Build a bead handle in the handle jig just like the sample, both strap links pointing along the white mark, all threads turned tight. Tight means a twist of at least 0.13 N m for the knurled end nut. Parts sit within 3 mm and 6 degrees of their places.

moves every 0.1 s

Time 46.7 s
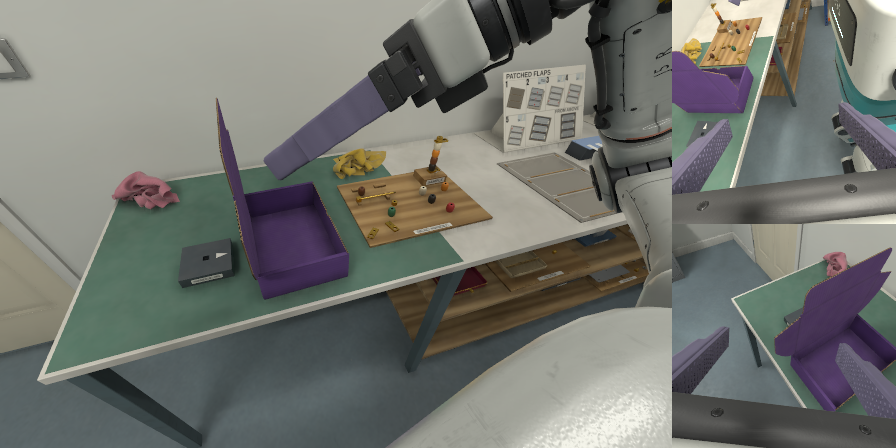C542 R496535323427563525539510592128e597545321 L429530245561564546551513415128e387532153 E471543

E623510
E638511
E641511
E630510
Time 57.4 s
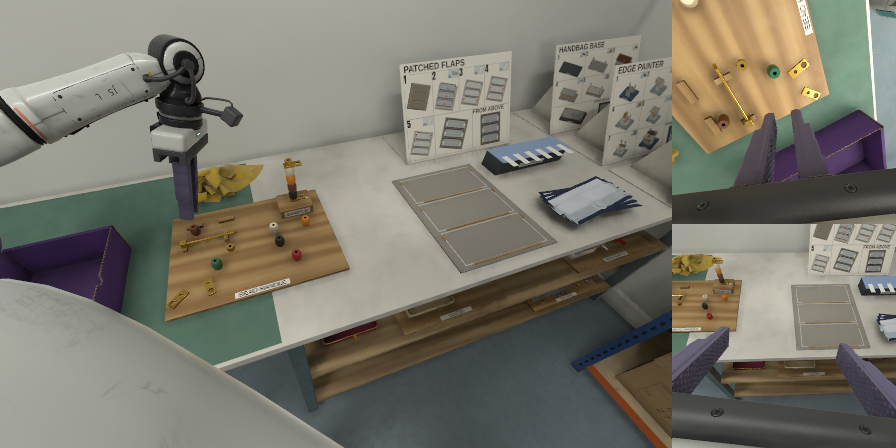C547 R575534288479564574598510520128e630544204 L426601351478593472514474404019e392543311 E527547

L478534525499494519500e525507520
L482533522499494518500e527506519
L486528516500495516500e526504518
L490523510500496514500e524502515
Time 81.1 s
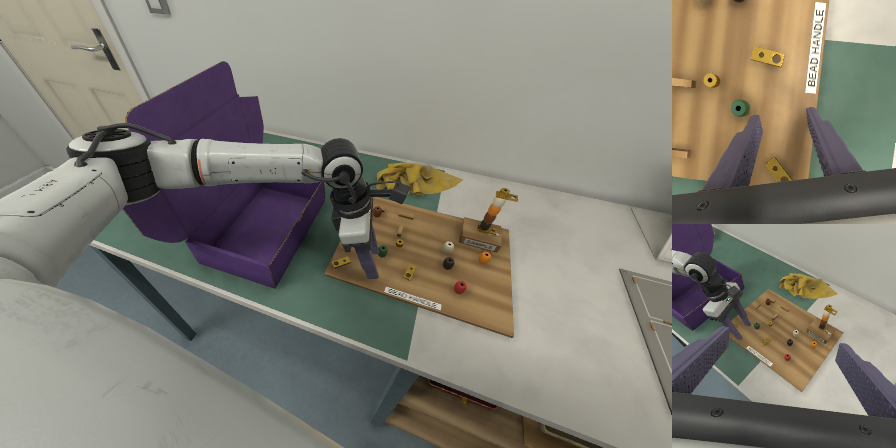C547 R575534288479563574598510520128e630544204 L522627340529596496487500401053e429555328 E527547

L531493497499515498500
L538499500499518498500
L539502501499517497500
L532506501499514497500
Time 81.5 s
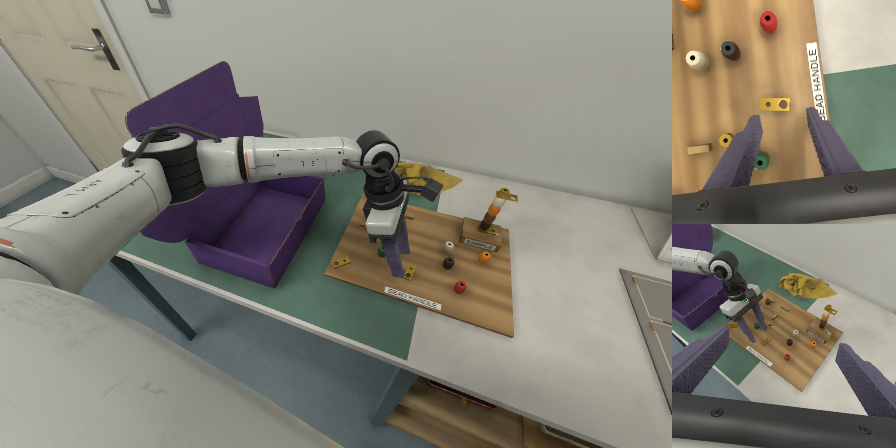C547 R575534288479564574598509520128e630544204 L538627340530595487462499407053e444556329 E527547

L524510500500511497500
L513515500500506498500
L504519500
L500516501
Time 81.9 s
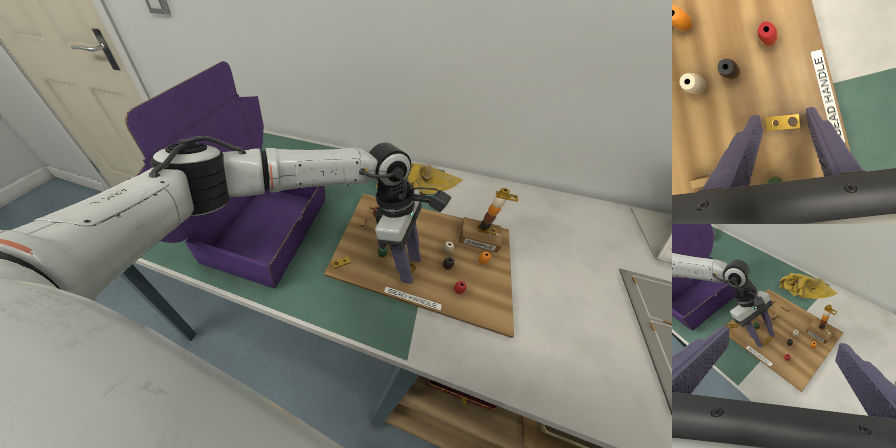C547 R575534288479564574598509520128e630544204 L543634340530594484455499411053e452560328 E527547

L500511501
L500506500501500500500
hold
hold
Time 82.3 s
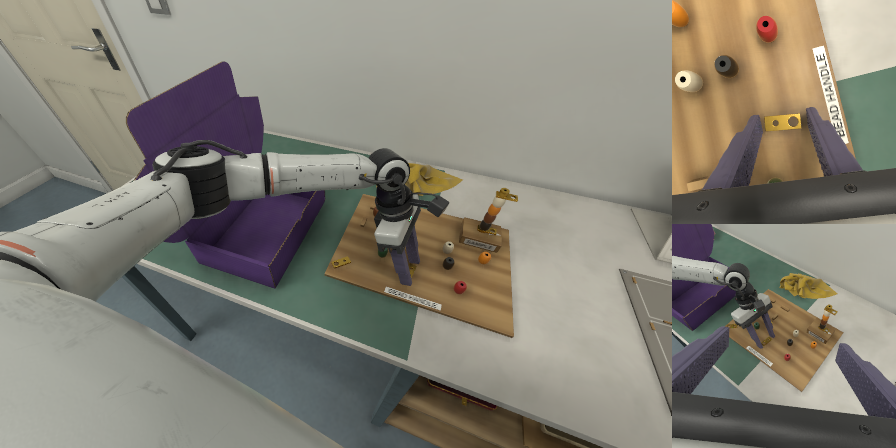C547 R575534288479563574598510520128e630544204 L543636340531594485455500411053e452561327 E527547

L502502499500503500500
L504502499500505500500
L504502499500504500500
hold
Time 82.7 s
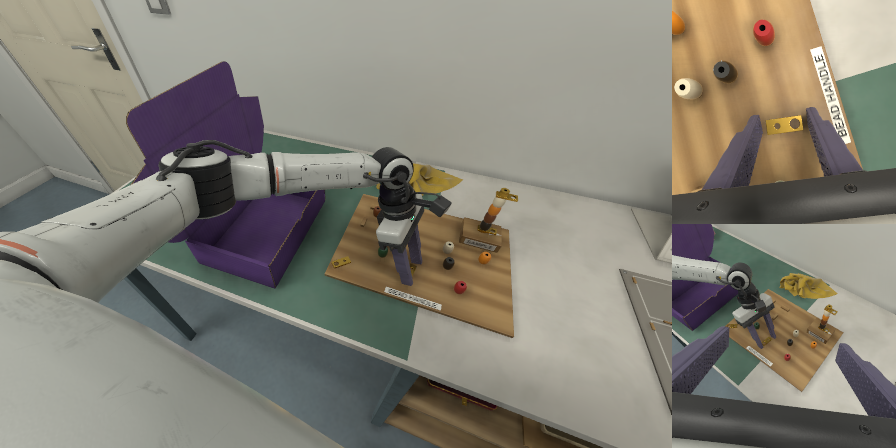C547 R575534288479563574598509520128e630544204 L544636340529594483450500413053e454561327 E527547

L501502499500501500500
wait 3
L501501500
L501500500
L501500500500500500460
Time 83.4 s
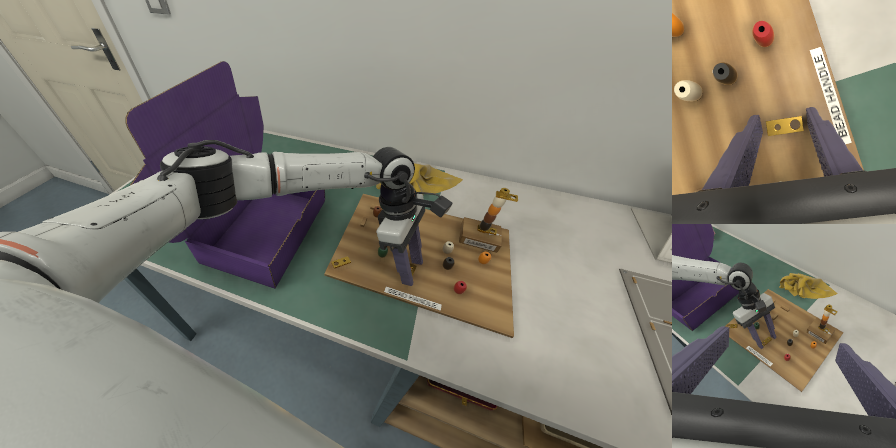C547 R575534288479563574598510520128e630544204 L544636340529594483450500414053e454561327 E527547

L500500500500500500460
L500500500500500499460
hold
L500500500499500500490
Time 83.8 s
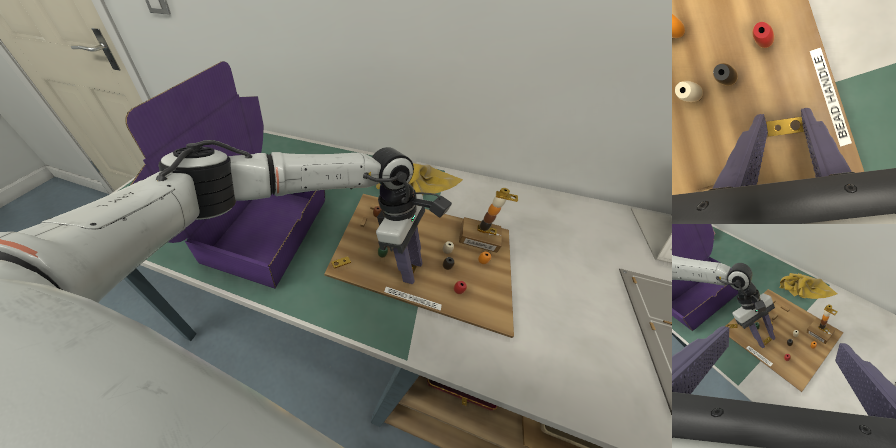C547 R575534288479563574598510520128e630544204 L545636340530594483450500414042e454561327 E527547

L500500500500500501490
L500499500500500500490
L500494500
L498487500
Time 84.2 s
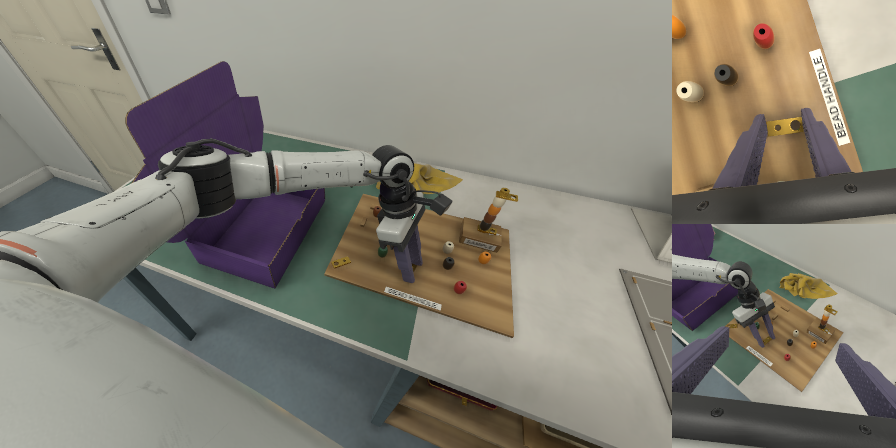C547 R575534288479563574598510520128e630544204 L544634340530594483450500414042e454560327 E527547

L493478500500498500500
L486471499500496501500
L475468499500494501500
L466468498499491500500e458482504
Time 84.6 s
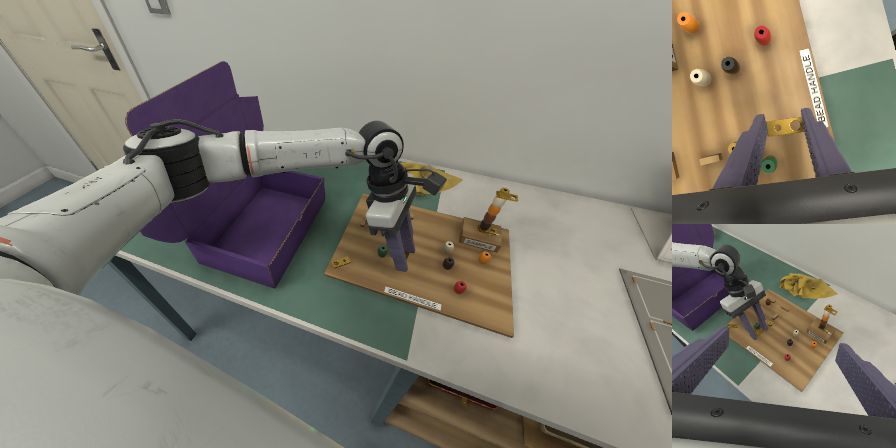C547 R575534288479563574598510520128e630544204 L536621340531594486457501410042e445555329 E527547

L459469498499489500500
L455470498499489500500
L454471497499489500500
L454471497499489501500
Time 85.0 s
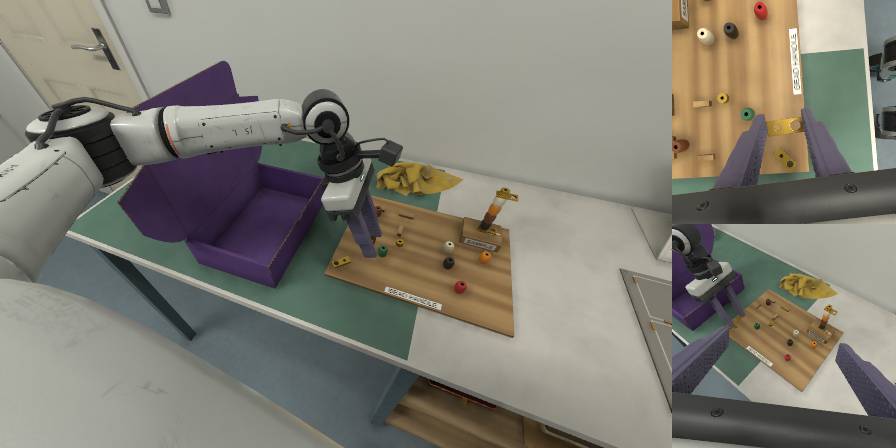C547 R575534288479563574598510520128e630544204 L517608338534594491473501404042e423548328 E527547

L453472498499488501500
L453472498499488501500
L453472498499488501500
L454471498499488500500
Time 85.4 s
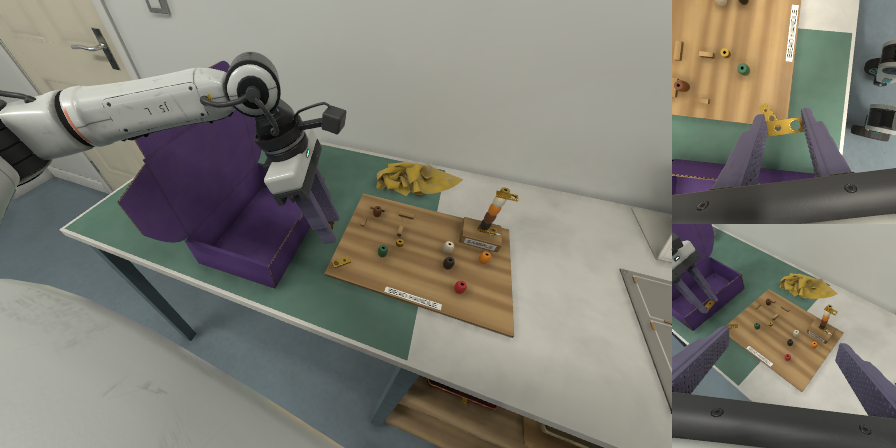C547 R575534288479563574598510520128e630544204 L496595337534594497491500400042e404542319 E527547

L454471498499489500500
L454472498499489501500
L453472498499488501500
L453471498500488500500
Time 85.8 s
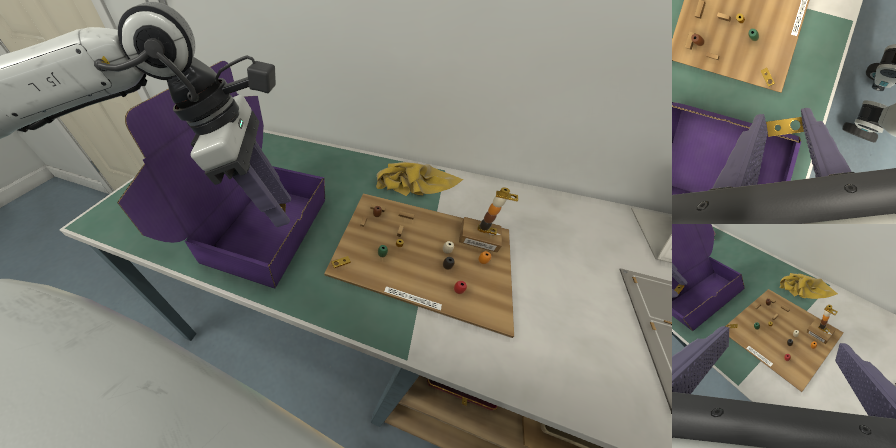C547 R575534288479563574598510520128e630544204 L476583336534594503509500400042e388537306 E527547

L453471498500488500500
L453471498499488501500
L453471498499488501500
L453472499499488500500
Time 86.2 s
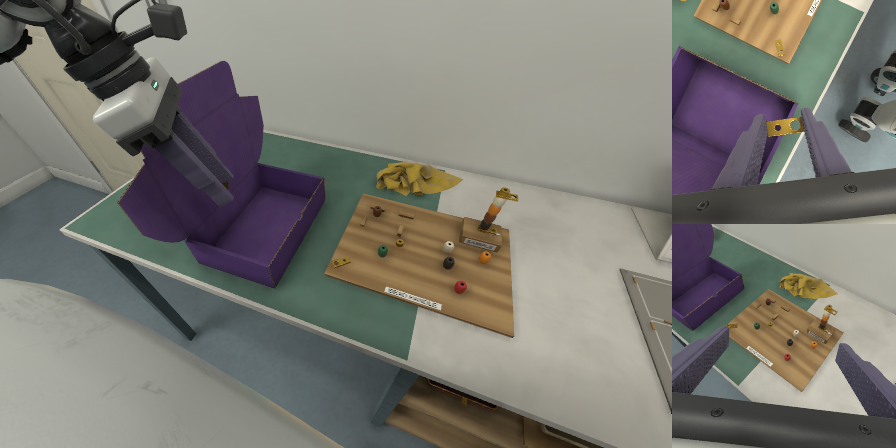C547 R575534288479563574598510520128e630544204 L455570335533594510527500404042e377534290 E527547

L453471499499489500500
L453471499500489501500e489503478
L453474501500488501500
L452478503499488500500
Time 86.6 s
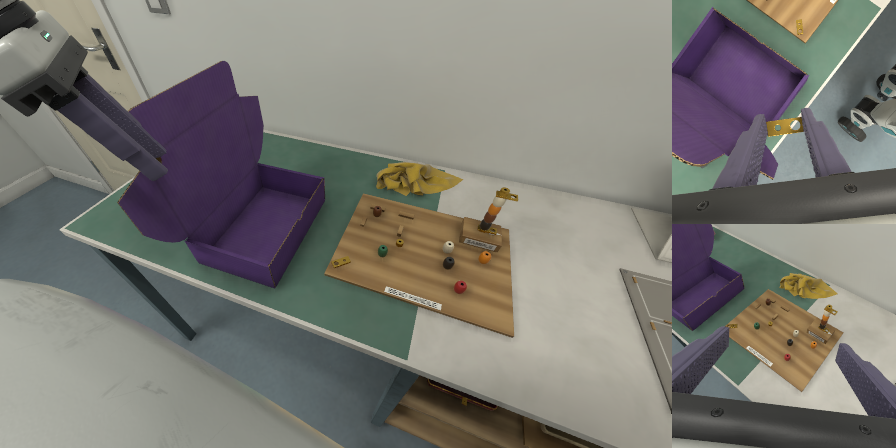C547 R575534288479563574598510520128e630544204 L435558335531594515544500410042e371535279 E527547

L450484508499488500500
L450490514500488501500
L453498520500488501500
L458505525500488501500e498502497
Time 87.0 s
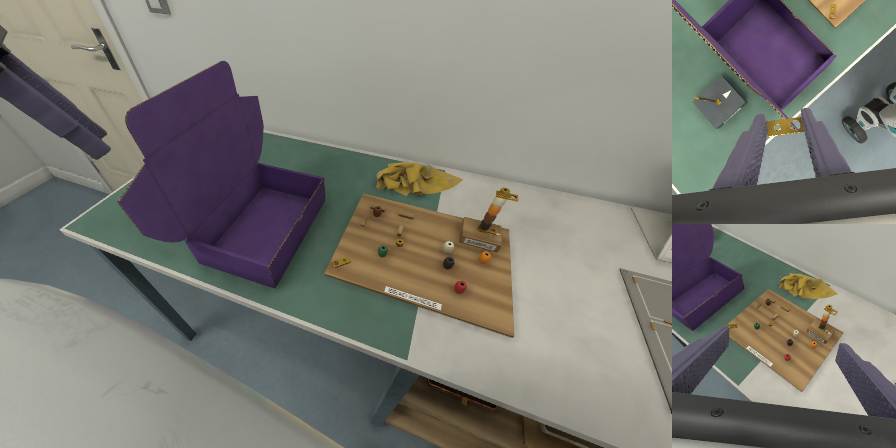C547 R575534288479563574598510520128e630544204 L414555342528594520559499419042e370535273 E527547

L468513531500488501500
L480519537501488501500
L490526543501487501500
L497529546501487501500
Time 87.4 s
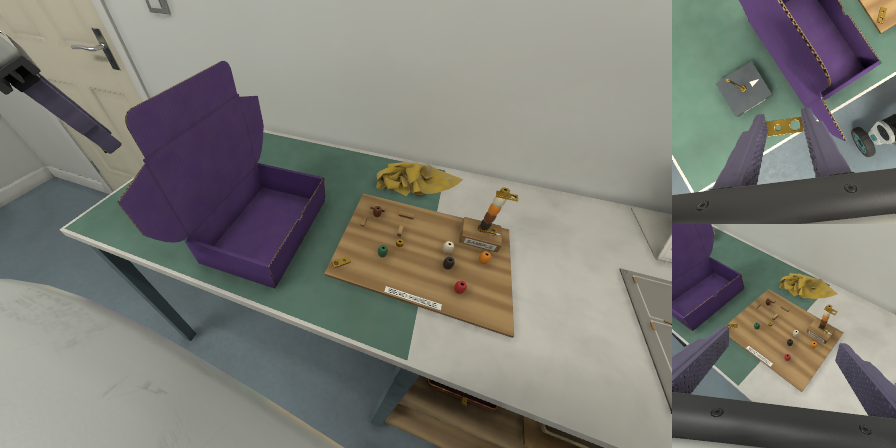C547 R575534288479563574598510520128e630544204 L406564358524594524573499432042e371535276 E527547

L499531547501488501500
L500532548501488500500
L500532548501488500500
L500532547501488501500
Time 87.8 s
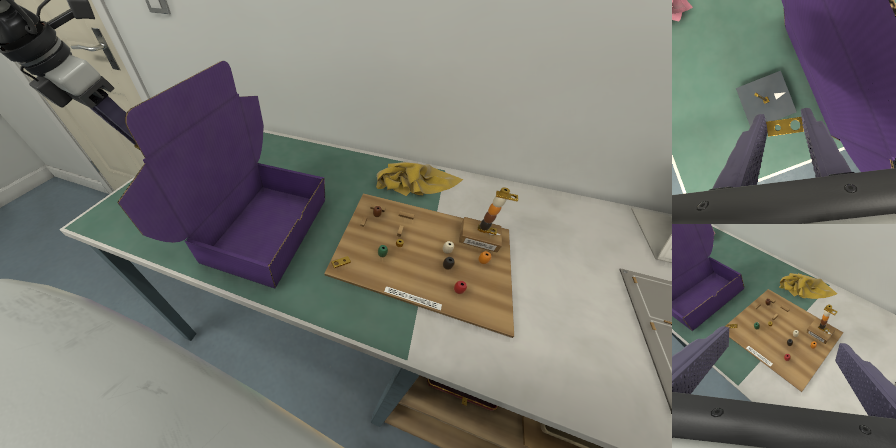C547 R575534288479563574598509520128e630544204 L406578378519594528584499446042e375534287 E527547

L500533543501487501500
L500533537501486500500
L499530528501487500500
L499526518501488501500
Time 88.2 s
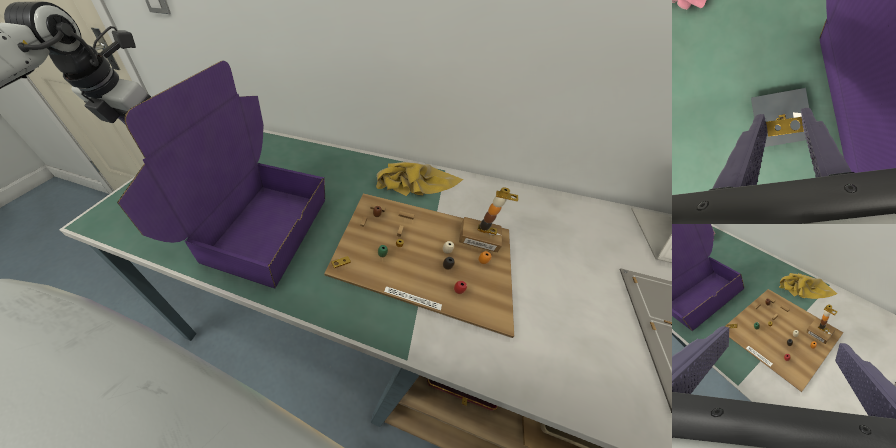C547 R575534288479563574598509520128e630544204 L405591392513594531593499463042e381536297 E527547

L500519509501491501500
L500511503501494500500
L500505500
L500502500500499500500
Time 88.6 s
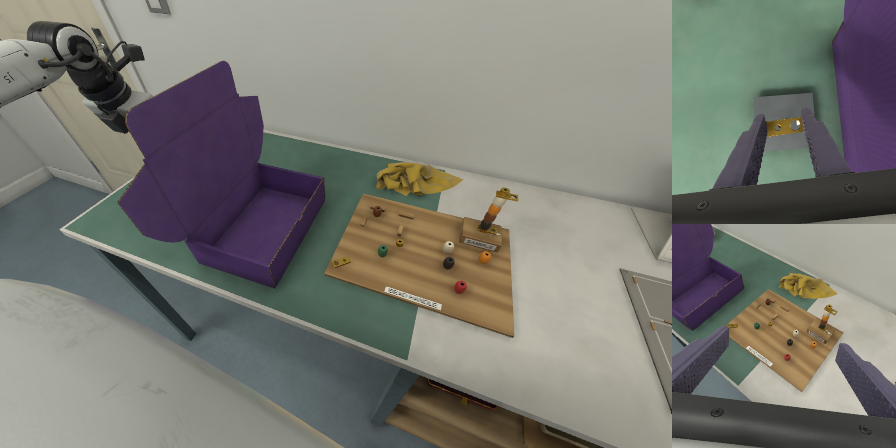C547 R575534288479563574598510520128e630544204 L405595393510594533596500471042e381537298 E527547

hold
hold
hold
L500502500
L501505500
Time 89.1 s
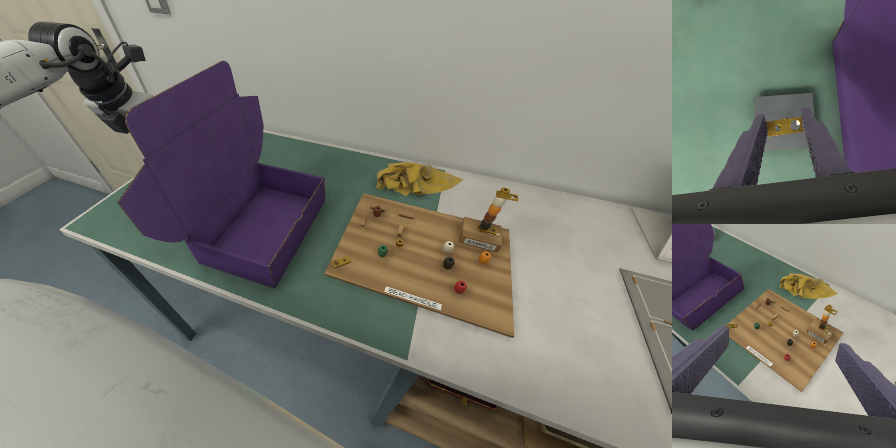C547 R575534288479563574598510520128e630544204 L405596393510594533596500471042e381537298 E527547

L501507499
L501508499
L500507500
L500506500
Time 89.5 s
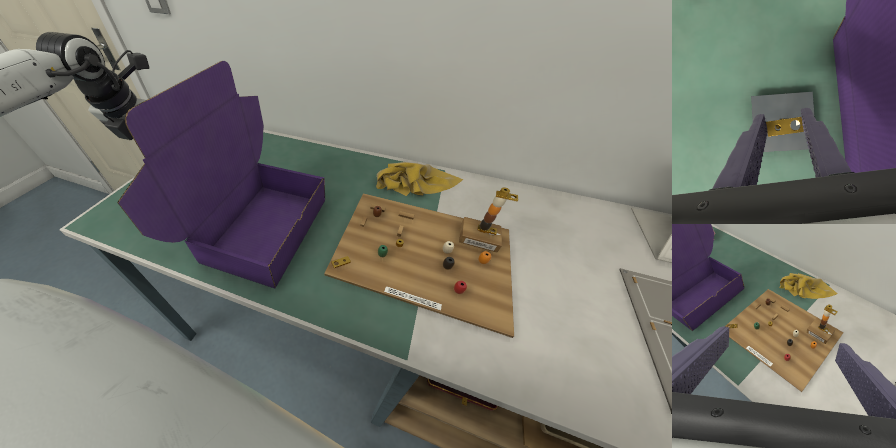C547 R575534288479563574598510520128e630544204 L405599393510594533596500471042e381537298 E527547

L500505500
L500504500
hold
hold
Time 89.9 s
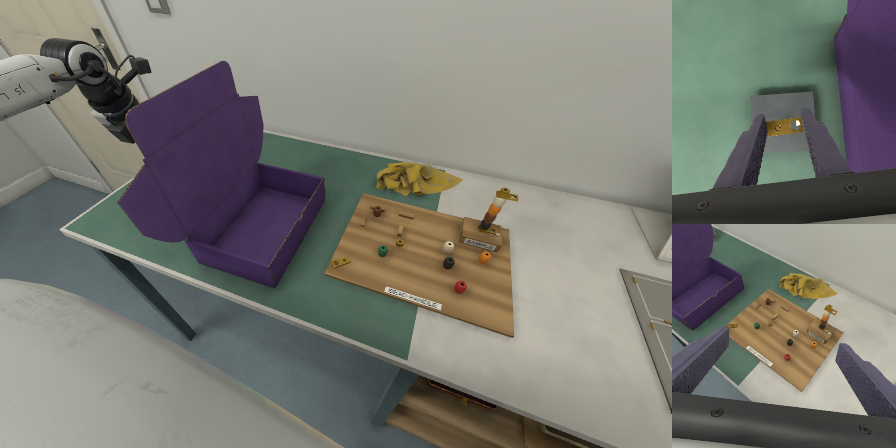C547 R575534288479563574598510520128e630544204 L405601393510594533596500471042e381538298 E527547

hold
L500507500
L500515500
L500527500
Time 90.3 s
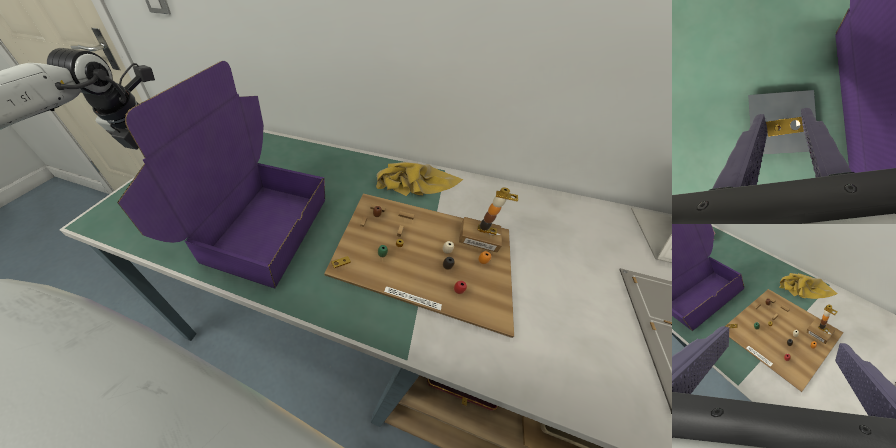C547 R575534288479563574598510520128e630544204 L405605393510594532596500471042e381538298 E527547

L500535500
L500540500
L500539500
L500534500
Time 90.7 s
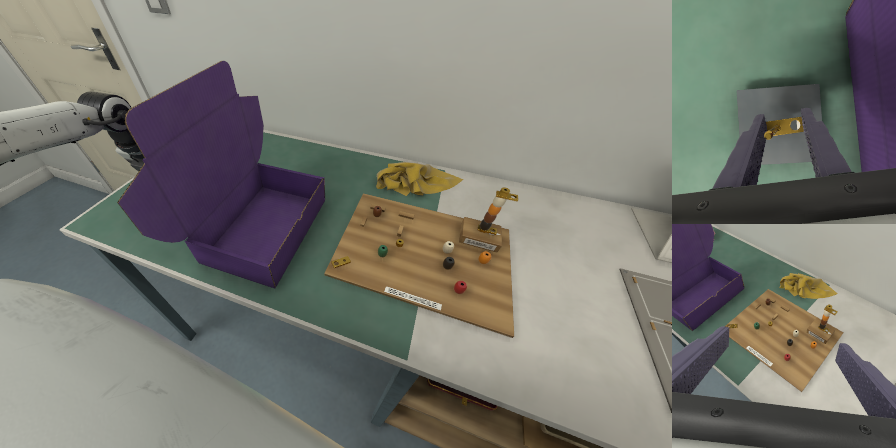C547 R575534288479563574598510520128e630544204 L405622393510594532596500471042e383541300 E527547

L500527500
L500517500
L500509500500500500512
L500503500
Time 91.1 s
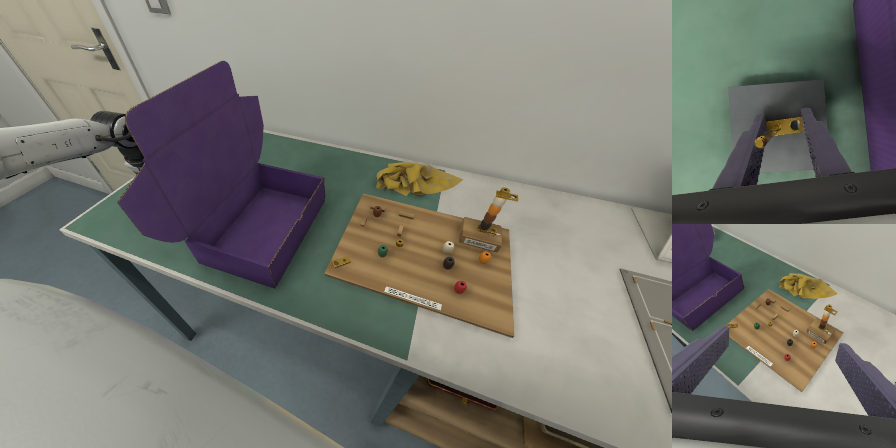C547 R575534288479563574598510520128e630544204 L406629393510594533596500471042e384543301 E527547

hold
hold
hold
hold
L500494500
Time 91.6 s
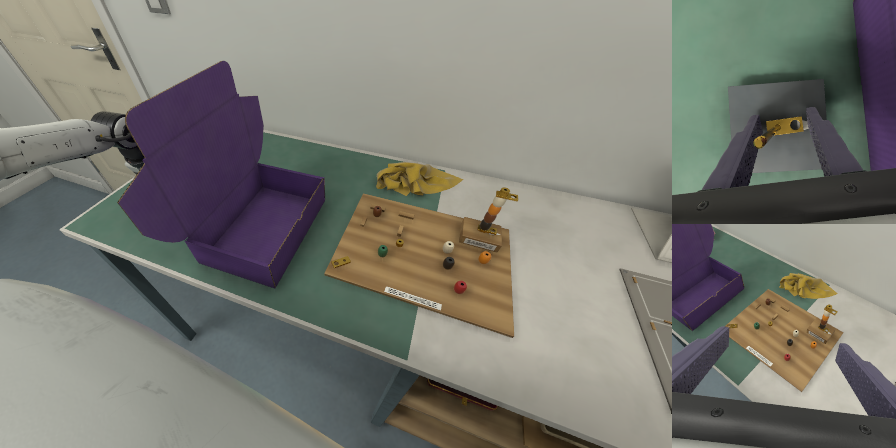C547 R575534288479564574598510520128e630544204 L405629393510594532596500471054e384543301 E527547

L500487500
L500476500
L500465500
L500455500
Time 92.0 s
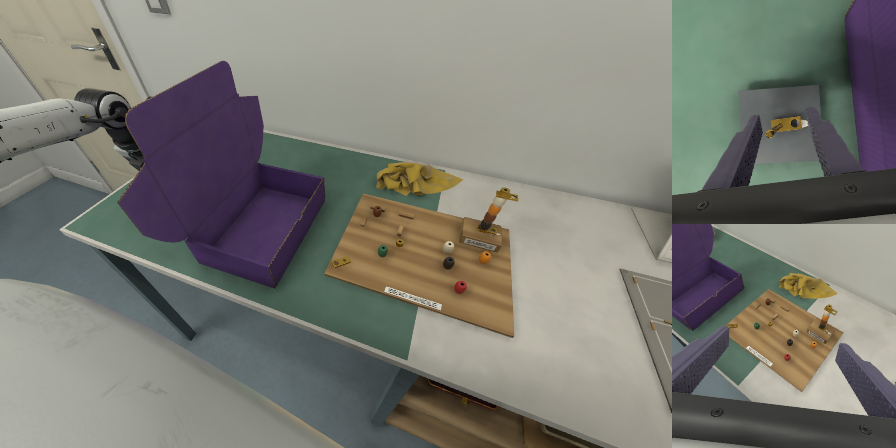C547 R575534288479564574598510520128e630544204 L405616393510594533596500471054e382540299 E527547

L500450500500500500481
L500448500
L500448500
L500448500
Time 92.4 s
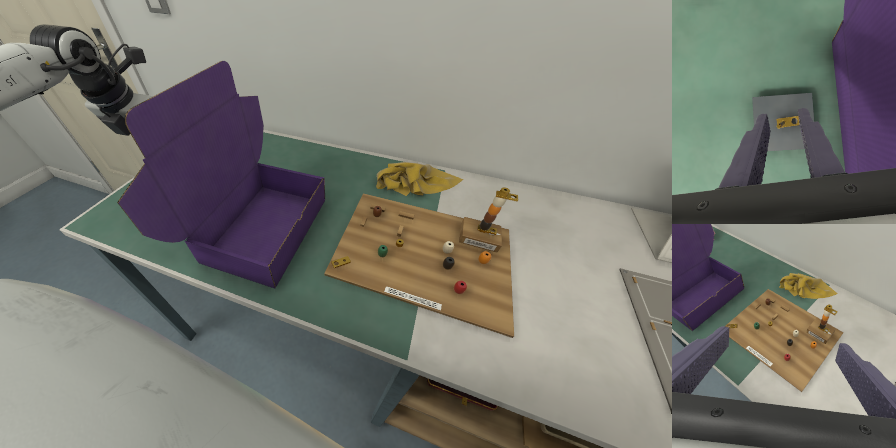C547 R575534288479564574598510520128e630544204 L405593393510594533596500471035e381537298 E527547

Re501500500 L500448500500501500500e504492505
L500447500500502500500
L500447500500502500500
L499449500500502500500
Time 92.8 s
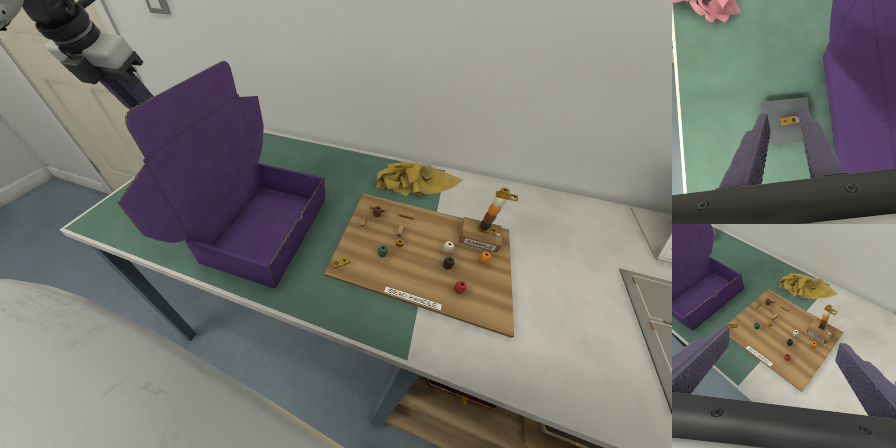C547 R575534288479563574598509520128e630544204 L405570393511594533595500469035e383534301 E527547

L499448500500502500500
L500448500500502500500
L502450499501502500500
L509457496501502500500
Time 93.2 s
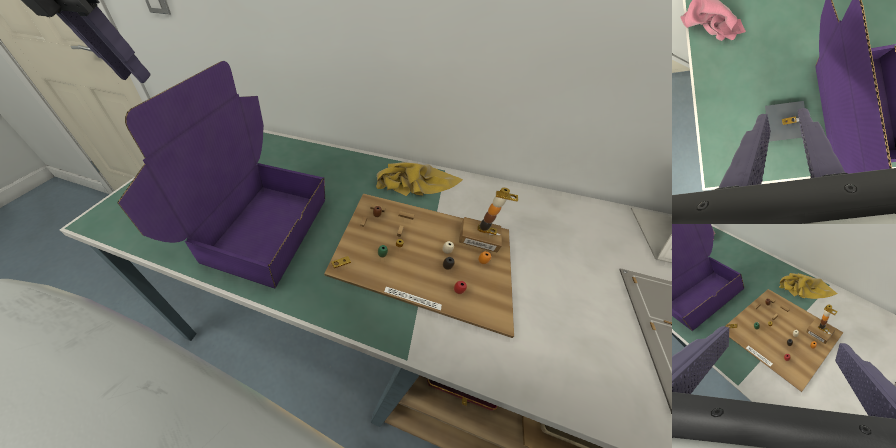C547 R575534288479564574598509520128e630544204 L406547392513593534594499465035e390529308 E527547

L517466493
L529479489500502500500
L540489486e501496500
L545497483500502500500
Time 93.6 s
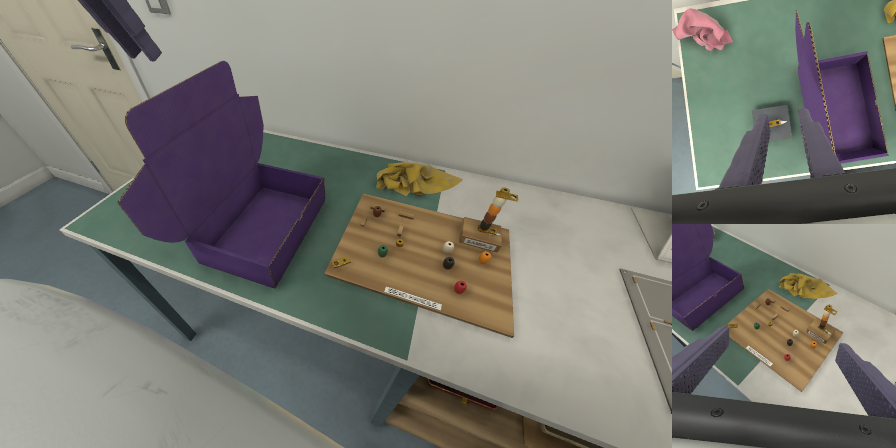C547 R575534288479564574598509520128e630544204 L420539387514593534593500463035e393525310 E527547

L548499481
L549502481500502499500
L550505482500503499500
L549510483500503499500
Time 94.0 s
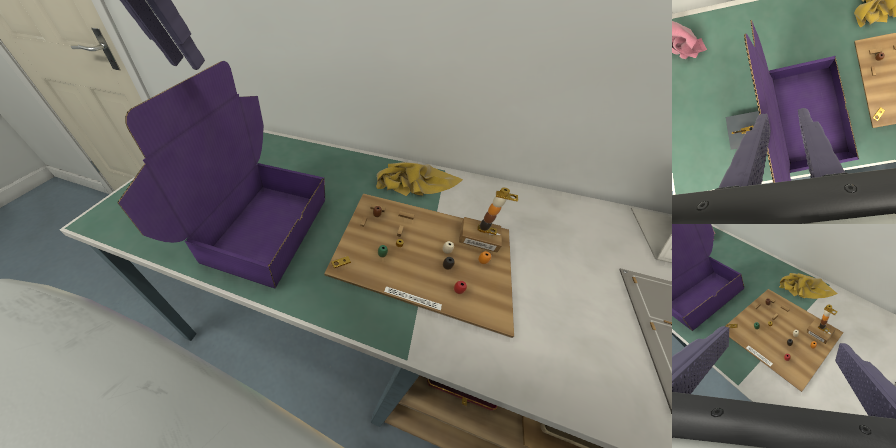C547 R575534288479564574598510520128e630544204 L441540379515593534592500460035e394526312 E527547

L547515485500502499500
L545521487500502499500
L544526488500503499500
L544528489
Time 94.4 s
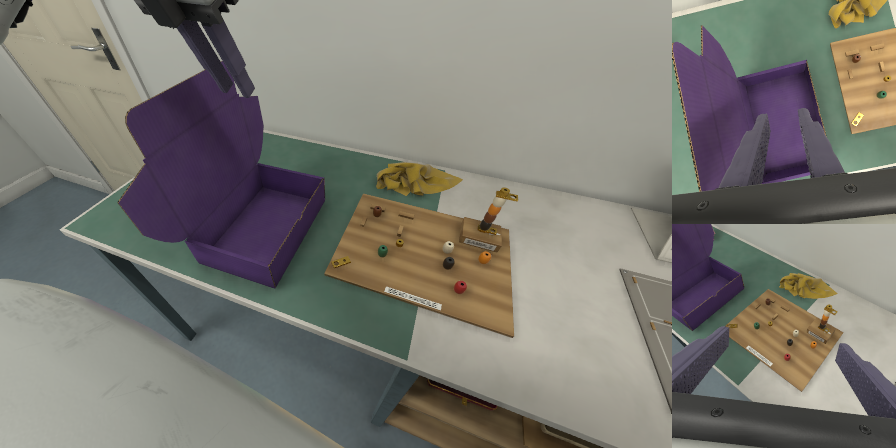C547 R575534288479564574598510520128e630544204 L461550374516592534590500457035e398528315 E527547

L544528489500502499500
L544528489500503499500
L543529489
L543529489500502499500e518503511
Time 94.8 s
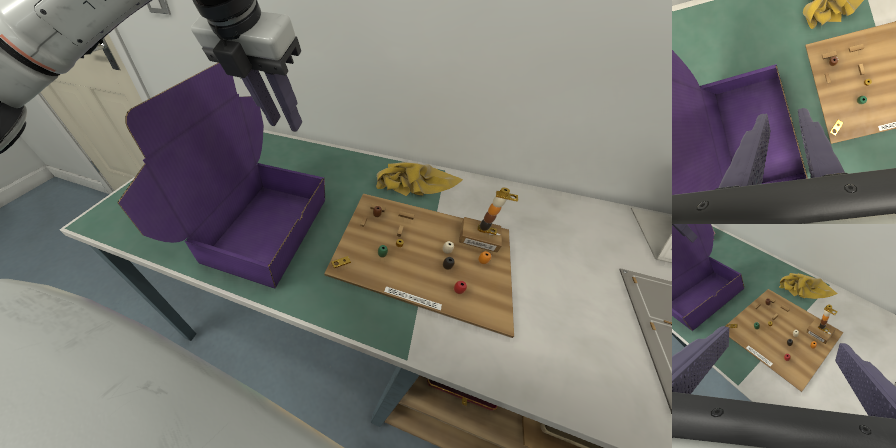C547 R575534288479564574598509520128e630544204 L481563369518592534589500455035e404532320 E527547

L544528489501502499500e521505512
L543527489501502499500e525508513
L543529489500503500500e525507512
L543529489e528508512
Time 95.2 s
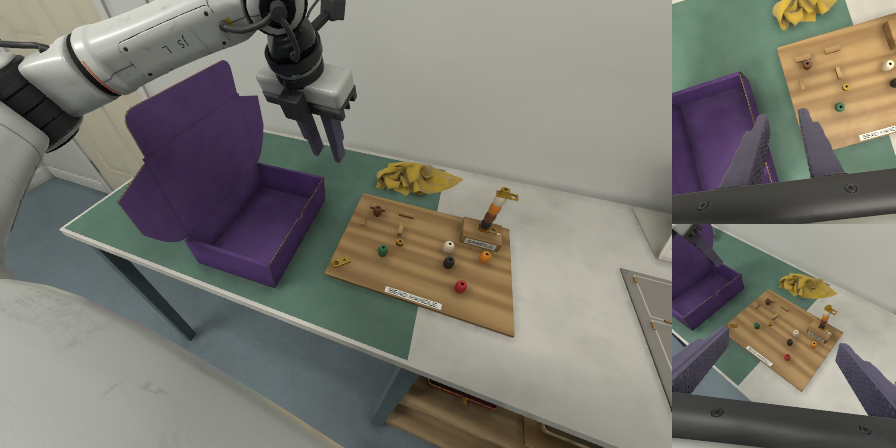C547 R575533288479564574598509520128e630543204 L500575364519592534588500452035e415533325 E527547

L543527489501502499500
L543528489501502499500
L544528489501502499500
L544528489500502499500
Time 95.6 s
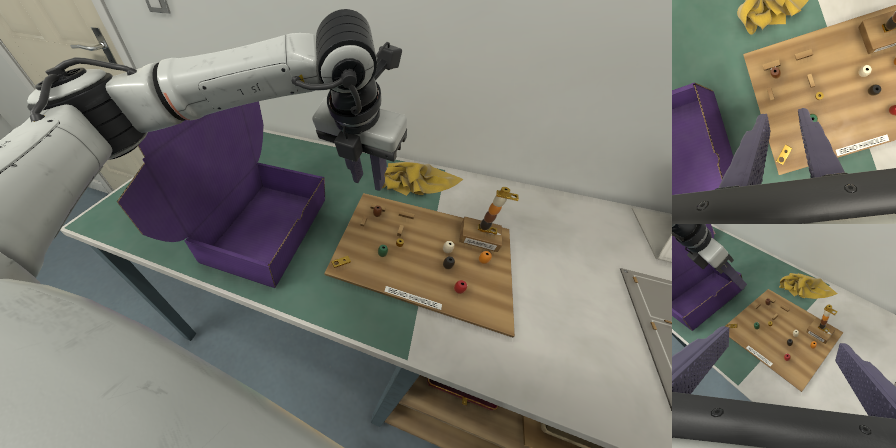C547 R575533288479564574598509520128e630544204 L519587359520592534586500449035e430538330 E527547

L543528489501502499500
L543528489501503499500
L543528489
L543528489501502499500
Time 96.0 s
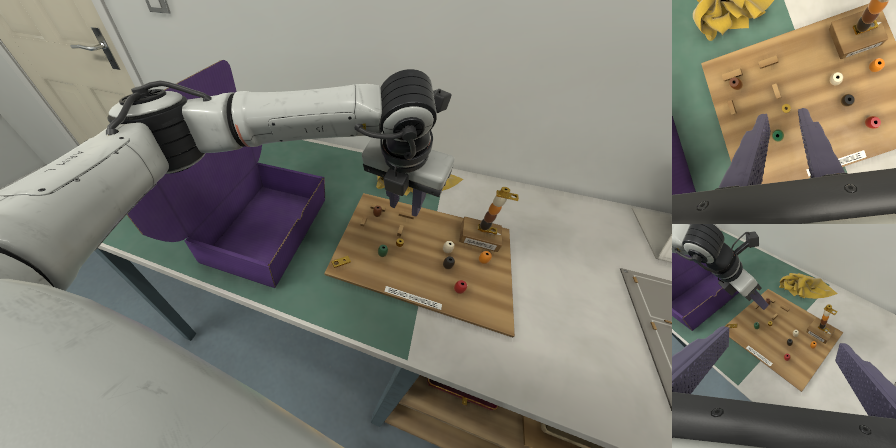C547 R575533288479564574598509520128e630544204 L538600354522592534585499447035e446544331 E527547

L543528489501502499500
L544528489501503499500
L543528489501503499500
L538528490501504499500
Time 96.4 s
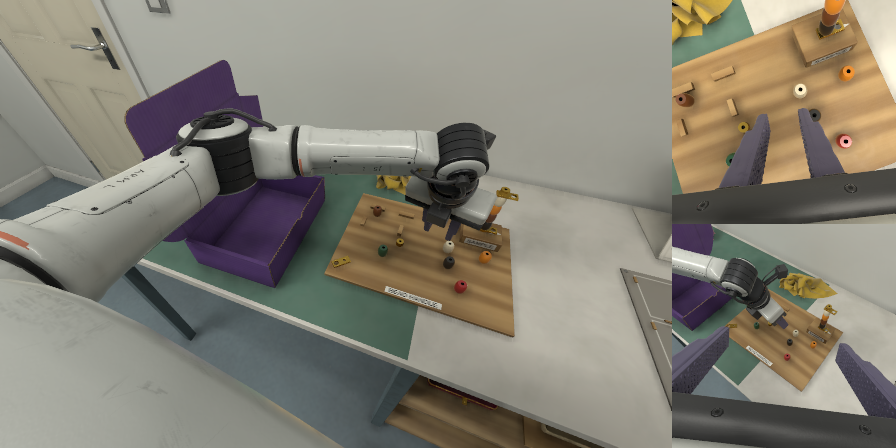C547 R575533288479564574598509520128e630544204 L557613349524591534582500443035e464550328 E527547

L533527492502505499500
L524525495502507498500
L515521497502509498500
L507514499502508498500
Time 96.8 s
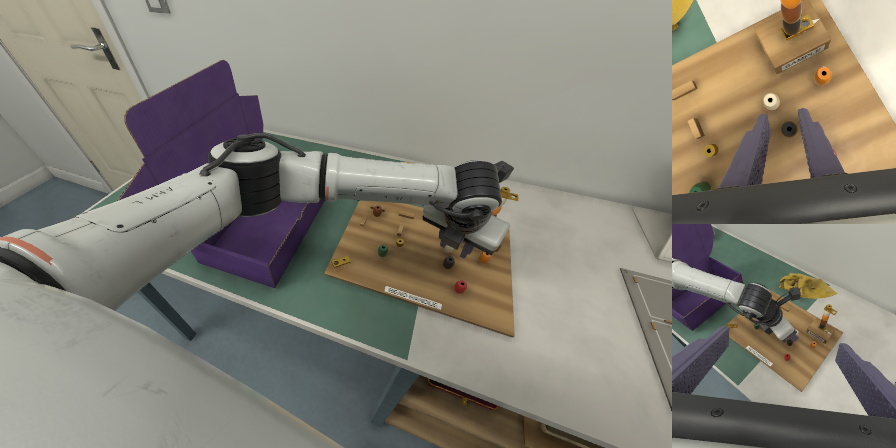C547 R575533288479564574598509520128e630544204 L567623347529590533576500435035e472556324 E527547

L502508500501505499500
L500504501
hold
L500500500
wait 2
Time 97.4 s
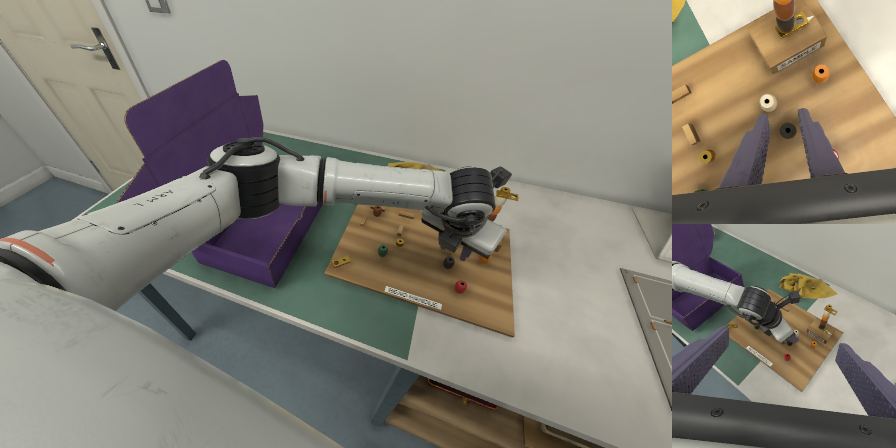C547 R575533288479563574598510520128e630544204 L567624347530589533574500433035e472557324 E527547

L500503499500501500500
L500507497
L500514497
L501518499
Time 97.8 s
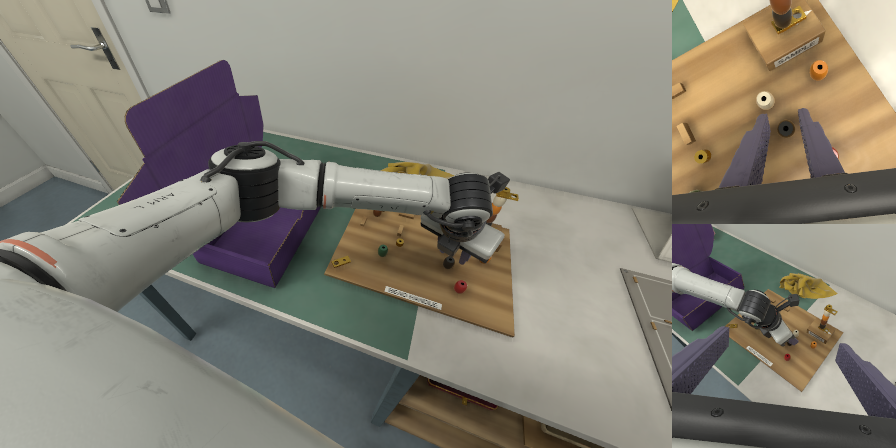C547 R575533288479563574598510520128e630544204 L567628346530589533573500432035e472559323 E527547

L500516500
L500512500
L500506500
hold
